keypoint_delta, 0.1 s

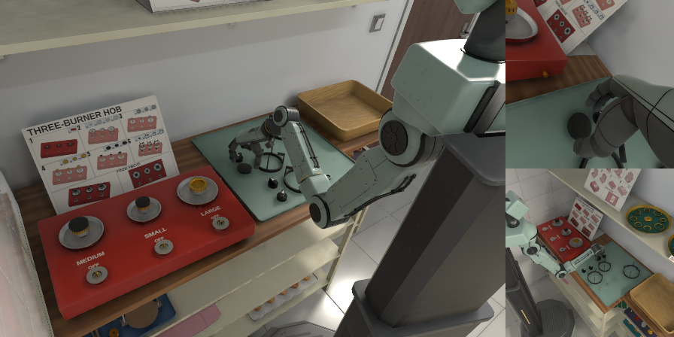R 48 859 1036, 0 100 0, -90 0 43, 70, tips 19 11 149, 31 100 150, 9 101 150, -13 49 79. Base. Camera 909, 6 65 76, 100 -9 0

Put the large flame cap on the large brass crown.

R500518500496501502504500498t500500500i500500500m500500500r500500500
